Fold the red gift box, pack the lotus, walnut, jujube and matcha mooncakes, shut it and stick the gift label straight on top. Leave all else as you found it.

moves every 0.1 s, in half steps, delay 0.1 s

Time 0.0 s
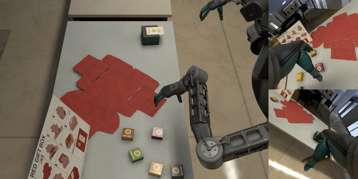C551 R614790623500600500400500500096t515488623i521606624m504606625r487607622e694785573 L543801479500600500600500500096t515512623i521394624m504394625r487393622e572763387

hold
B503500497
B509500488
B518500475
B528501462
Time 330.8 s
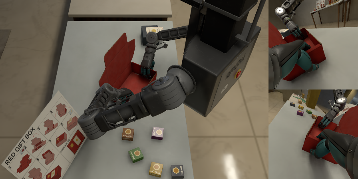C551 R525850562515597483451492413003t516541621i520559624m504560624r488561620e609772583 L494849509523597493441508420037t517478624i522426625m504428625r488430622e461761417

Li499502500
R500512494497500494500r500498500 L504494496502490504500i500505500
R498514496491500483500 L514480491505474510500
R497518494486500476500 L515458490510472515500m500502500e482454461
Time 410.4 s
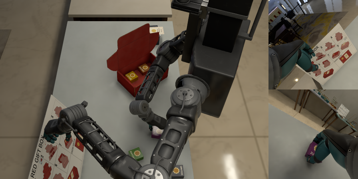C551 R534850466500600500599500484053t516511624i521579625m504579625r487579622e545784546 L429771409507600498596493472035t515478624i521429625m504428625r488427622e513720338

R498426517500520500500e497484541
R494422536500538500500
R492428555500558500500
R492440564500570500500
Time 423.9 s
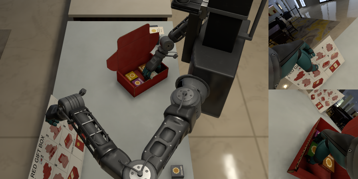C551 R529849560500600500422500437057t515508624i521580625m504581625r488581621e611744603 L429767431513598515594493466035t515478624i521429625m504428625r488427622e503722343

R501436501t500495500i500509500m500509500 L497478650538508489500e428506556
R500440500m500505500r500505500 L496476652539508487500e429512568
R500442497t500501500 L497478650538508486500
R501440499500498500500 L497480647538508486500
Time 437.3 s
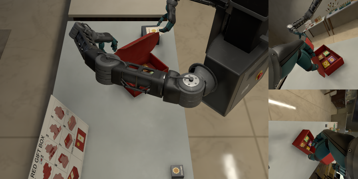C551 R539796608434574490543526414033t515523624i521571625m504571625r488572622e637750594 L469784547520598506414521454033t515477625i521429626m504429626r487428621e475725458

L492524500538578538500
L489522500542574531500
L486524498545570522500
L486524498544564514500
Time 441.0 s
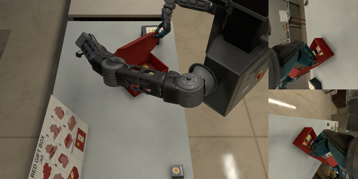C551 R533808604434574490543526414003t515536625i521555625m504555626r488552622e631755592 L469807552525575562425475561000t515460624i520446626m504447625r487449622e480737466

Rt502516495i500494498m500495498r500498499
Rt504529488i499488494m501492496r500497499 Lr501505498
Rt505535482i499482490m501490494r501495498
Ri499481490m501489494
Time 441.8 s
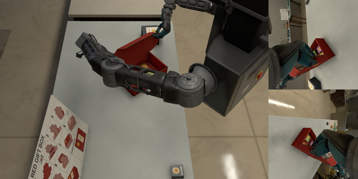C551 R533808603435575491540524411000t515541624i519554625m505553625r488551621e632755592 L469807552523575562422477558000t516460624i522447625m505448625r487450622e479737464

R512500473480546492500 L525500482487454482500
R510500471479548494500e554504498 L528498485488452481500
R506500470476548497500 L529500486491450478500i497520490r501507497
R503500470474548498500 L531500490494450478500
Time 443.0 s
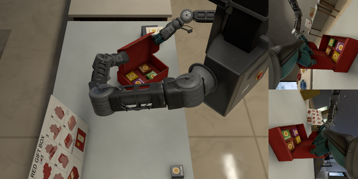C551 R532807588438576520447478418000t515541623i522553625m505553625r487553622e660759586 L485807550494576564409522466000t515458623i521447626m504447625r487448623e471740430

R484504488496536504500 L519500512505466494500
R487504488497530503500t504529485m500488494r502489495 L516500509503472497500
R493504493497520503500 L512500505501482499500
hold
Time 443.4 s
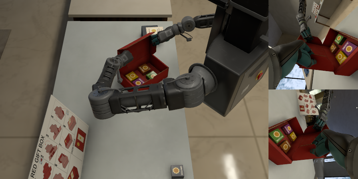C551 R529807585443575533429474435000t515542623i522553625m504553626r487554622e661756587 L488807552480575563421526444000t515459623i521447625m504447625r488447623e471739428

hold
R497504500500500500500
Lt504471485r502512493
R500504500 L501500501
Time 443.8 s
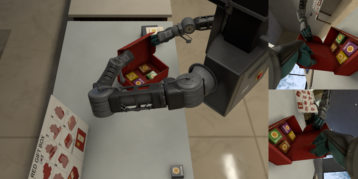C551 R529807585443575535427473437000t515542623i522553625m504553626r488554623e661757587 L488807552478575562423526442000t515459623i521447626m504447625r488447623e471738428

hold
R504506496503500503500 L506502497504500501500
R508512491509500508500t505528486r502488494 L511506491510500507500m501509495r501511494
R516518482516500515500 L519514482519500512500
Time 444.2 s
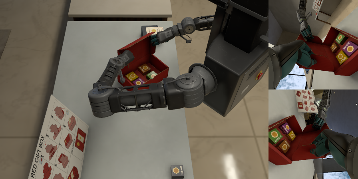C551 R529807585443574536427474437000t515542623i522553625m504553626r488554623e661758586 L488807552478574563423526442000t515459623i521447625m504447625r488447623e471738428

R522526477522502520500 L525520476525500518500
R523530472525500523500 L525524474528500520500
R520532475525500523500 L523524475526502522500
R521534481525500520500 L522526479526502522500e566602444
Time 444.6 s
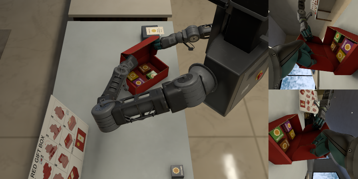C551 R532810580434560545431474433000t515541623i522553625m504553626r489554622e668765578 L492810548470561573420525446000t515459623i521447626m504447625r488447622e476752417

R519536482525500520500 L519528480526500519500e579602448
R518538484525500520500 L519530480526500519500e590602453
R518542484526500522500 L518532481529500522500e608602461
R518548484529502524500 L516538480532502524500e626602470
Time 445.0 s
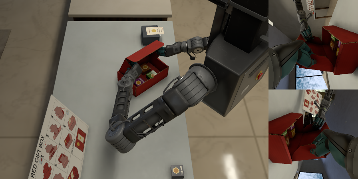C551 R536815576426540554435476428000t515542623i522553625m504553626r489554622e674775566 L496814544462542583416522450000t515459623i521447626m504447625r488447622e491772407

R519552485531502526500 L513542480533500526500
R518554487531500526500 L513544480532500524500
R514550491528500523500e483528468 L511540485531500523500t504472486r502512493
R507546493523500522500e476526475 L507536490528500520500
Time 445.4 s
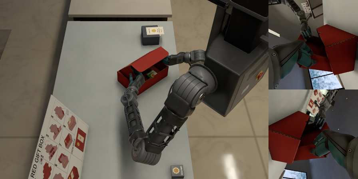C551 R539821573422516560438480424000t515542623i522553625m504553626r489554622e675783553 L498821540457518589413517454000t515459623i521447625m504447626r487446623e516790403

R503534497516500515500 L504524493517500514500
R500520500 L501510496509500505500
R499508501
Rt505527487m501488493r501488493
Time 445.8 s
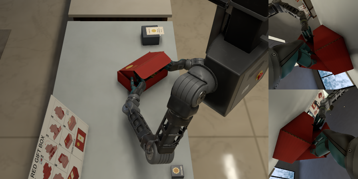C551 R541828572421496561441483421000t515542623i522553625m504553626r489554622e671787550 L500827538456498590411512457000t515459623i521447625m504446626r488445622e528796406

hold
hold
R497498503496500496500t504520492i498487494m502491495r500492496 L497492500497500494500t502480492i499514494m500507497r501509495
R496490504491500492500t501506498i499496499m501497499r500498499 L494484503491500489500t501494498i500504498m500502499r500503499
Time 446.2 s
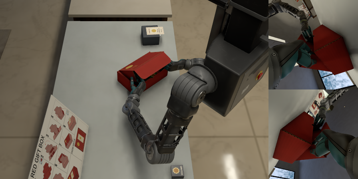C551 R541828572421496561441484421000t515541623i522553625m502553626r488554622e671787550 L500827538456498590411512456000t515459623i521447625m504446626r488445622e528796406

R495480506484500488500t500499500i500501500m500501500r501501500 L495474506485502486500t500501500i500499500m500499500r500499500
R493474507480500484500t501497500i500503500m500503500r501503500 L493470507482502484500t500503500i500497500m500497500r500497500
R495470506478500482500t501495500i501506500m500507500r500505500 L495468506480500481500t500505500i500494500m500494500r500495500
R500470500478500482500t502482500i500517500m500515500r500518500 L500472500480500481500t500518500i499483500m500485499r500485499
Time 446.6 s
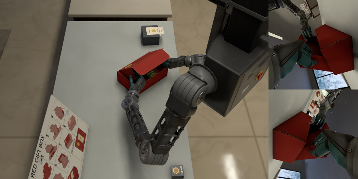C551 R540824573421509560439481423002t513538624i522554625m502555626r488556622e674784553 L498823539456511589412515455002t516462624i522445626m504445626r488444622e520792403

R511474485481500482500t502467499i499526501m499523500r499528500 L512478487482500484500t500533499i499472500m500474500r500473499
R525482474485500486500t502467497i499522500m500518500r500522499 L520484472485500486500t501534498m500478500
R546490480490500490500t500484499i499513500r500511499 L513490454490500490500t500515499m500486499r500488500
R561494496491502495500t499500500m501508499 L495492441493498490500t500499500m500495499r500496500
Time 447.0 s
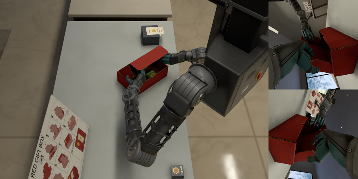C551 R542820570423527558436479426056t516507624i522579626m502577626r488582622e679779555 L500818537458528587414520452058t515492624i521419626m504420626r488419622e507783398

R567496516480508492500t500506502m502505500r500501500 L472486436489486479500r500499500
R565494527463516484500t500505501m501504500 L454476438483474465500t500496501
R551492539447522478500m501501500 L450466454477462454500
R533492550438526475500 L458456472475454444500
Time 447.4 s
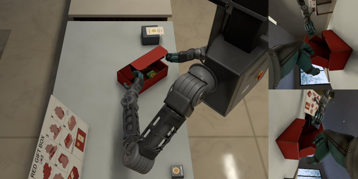C551 R556819573429542557430472434061t515508624i521584626m504584626r488585622e690770555 L495816523456542579423528442061t515492624i521416626m504415625r488415622e504773387

R511494559438526475500 L476448494477452443500
R491500560440526477500e476504529 L490444505477454446500
R474508563443526477500e456524530 L499442513475454447500
R465516564443526477500e440530535 L502440513474456446500
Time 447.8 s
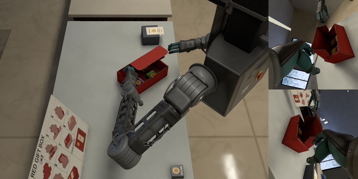C551 R561819582447573544416463460060t515509624i521584626m504584626r488585622e690766560 L490808519456569557456539419061t515491625i521416626m504415625r488415622e491757387

R458520562441526478500e426536535 L506442517474458446500
R453524560441526478500e415542530 L506446520474460446500
R448530547444524478500 L508458521474462449500
R442532533445522479500 L509470525476462453500
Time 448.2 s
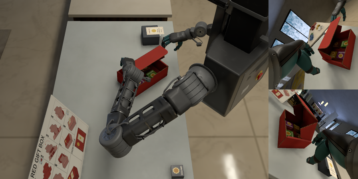C551 R554824594467593515406468492060t515509624i521584626m504584626r488585622e675773567 L491796521474592530499530405061t515491625i521416626m504415625r488415622e483754397

R430540517447522481500 L520486543476460456500
R417546504450522481500 L531494564476460458500
R405550496454520482500 L544498590476460458500
R408546493461516486500 L555500611476460456500
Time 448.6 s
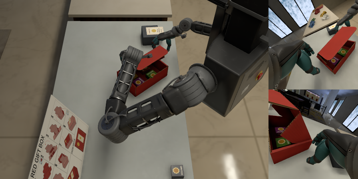C551 R538834599483596476403488520060t515509624i521584626m504584626r488585622e651782570 L497791530506600506537503407061t515491625i521416626m504415625r488415622e481762417

R446542488476508488500i499504500 L564500625479462455500
Ri498511501 L567502622482466458500
Ri498517502 L565504607486472462500
Ri498521503 L553504587490476469500
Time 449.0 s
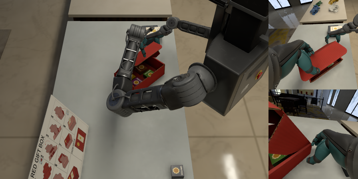C551 R524835599485590459404497529053t515509624i522570623m504584626r488585622e634783571 L511791556538592496557473423061t515491625i521416626m504415625r488415622e488768452

Ri498524502 L527502550495486482500
Ri497527502
Ri497529501
Ri497528500
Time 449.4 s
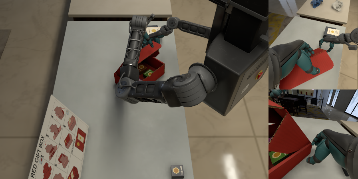C551 R525835600484590459404496529055t515509624i521575623m504584626r488585622e634783571 L519791568552585496560460431061t515491625i521416626m504415625r488415622e495768465

R505540477i498528500
Ri498526499
Ri498509498 Lr500503500
Ri499497500 L500502494
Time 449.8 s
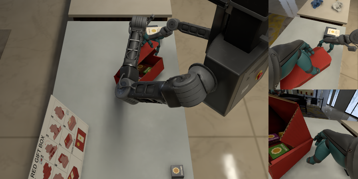C551 R525839597486590459404498529070t515509624i519604624m504584626r488585622e634784570 L518791568552586497560461431061t515491625i521416626m504415625r488417621e495768465

R502498507503500497500i500490501 L497500497r499497500
Ri502485502 L498500496
Ri503486502 Lr500499500
Ri502490501
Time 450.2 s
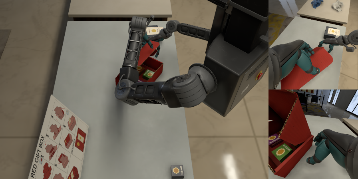C551 R525840597488591460404500528067t515509624i518597624m504584626r488585622e634783570 L518791567552585497560461431061t515491625i521416626m504415625r487415622e495769464

hold
R492500509500492500500 L492500500501492499500
R474502525500476500500 L473496500500476497500
R457500537499466501500 L460494501499464499500e493496493
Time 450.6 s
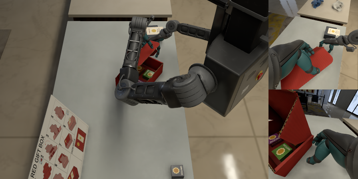C551 R525840598489591460404500526061t515509624i521584626m504584626r488585622e632783571 L518791567552585498562461432061t515491625i521416626m504415625r487415622e495769464

R450498539499466501500 L458492504499464499500e493494496
R457500520500474500500 L472498501499474499500
R467500494 L492510500500486500500
R476502475 L510522501
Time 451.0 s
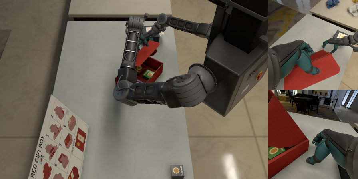C551 R516840605498591458400499504060t515509624i521584626m504584626r488585622e610774574 L510790567553585509575459448061t515491625i521416626m504415625r487415622e494768463

R483504462 L521528501501500501500
R489502462500500500500 L524532498504500504500
R496502466 L528534493506500508500
R502500472 L529532489509500517500
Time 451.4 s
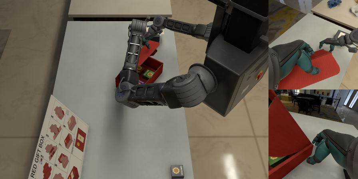C551 R512840598499591458400500503060t515509624i521584626m504584626r488585622e609775572 L513795568551585512577461449061t515491625i521416626m504415625r487415622e495771462

R506502476 L531530485517500526500
R505500483 L528530482521500533500
L523530484524500536500
R500500497 L519530488525500537500t499499500
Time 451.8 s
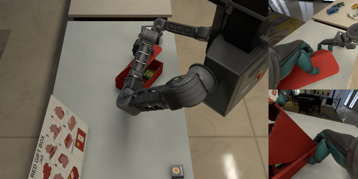C551 R513840593499591458400500503061t515509624i521585626m504584626r488585622e613778571 L519802565536591522582481446061t516492625i521416626m504415625r488415622e497776455

L515532490524500539500e506518467
L512536492522500535500t499498500e506514473
L507536496519500529500
Rt501501500 L503536497515500522500
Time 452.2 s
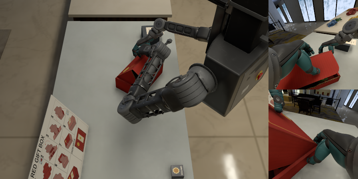C551 R513840592499591458400500503061t515509624i521585626m504584626r488585622e613778571 L521808563511592538583512445062t515492625i521416626m504415625r488415622e498780448

L497534500508500512500t500497500
Ri501499499 L492532503
Ri501498499 L486530506
L487528505
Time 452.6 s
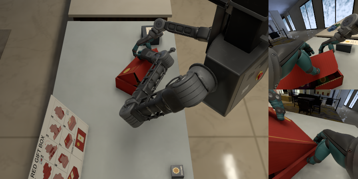C551 R513840592499591458400500503061t515509624i521585625m504584626r488585622e613778571 L521814564503590544581524446062t515492624i521416626m504415625r488415622e500782446

L493526502
L499524499502498504500t499496500
L501522499504498507500
Ri500498501 L503522497503498508500t499495500
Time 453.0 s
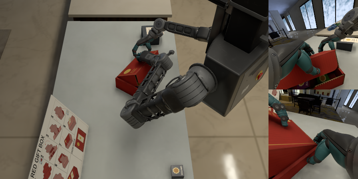C551 R513840592499591458400500503061t515509624i521585625m504584626r488585622e613778571 L521819564502590545581525446062t515492624i521416626m504415625r488415622e501784445

L503522494503500508500
L503518494503500506500r500501500e501502496
L500512497t499494500
Rt502501500i500498500
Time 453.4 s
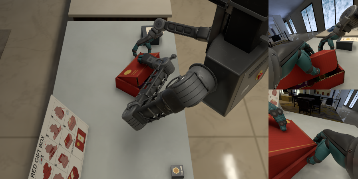C551 R513840592499591458400500503061t515509624i521585626m504584626r488585622e613778571 L522822563498588547579530447063t515492624i521416626m504414625r488413621e503785444

Lt500495500i500501500r500501500
Lt500491500i500504500m500502500
Ri500498500 L497508500500498500500t500495500i500502500m500501500
L500514500501498501500t500499500i500499500m500501500r500501500
L497516500493496499500t500503500i500495500m500498500r500498500
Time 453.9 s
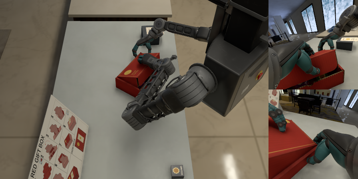C551 R513840592499591458400500503060t515509624i521584626m504584626r488585622e613778571 L522822563497588548579531447061t515492624i521418626m504414625r488413621e503785444

L489512503474494490500
L486510503464494480500
L493514499469498477500
L503522491478498474500t500490501i500503500m500503501r499502501
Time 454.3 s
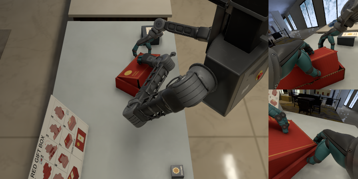C551 R513840593499591458400500503060t515509624i521584626m504584626r488585622e613778571 L522824563501593536582520446073t515500624i521414626m504410625r488410621e504784448

Rt501502500 L505526488482498475500t500489501i500504500e496496507
L505524491487500479500t501490500i500504500m499504500r499502500
L503524494490500485500t501490500i500503500m499506500r499501500
L503522494491498489500t501490500
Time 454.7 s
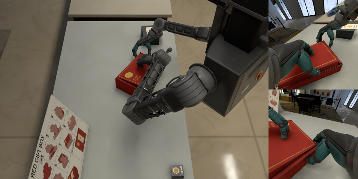C551 R512840592499591458400500503060t515509624i521584626m504584626r488585622e613778571 L523827562514596525584502445068t514495625i521417626m505408625r488408622e503784450

L500514497t500505500i500494500m500501500r500503500
L500508497m500499500r500505500
Ri500499499 L500506497m500498500r499505501
Li500499500r499505501
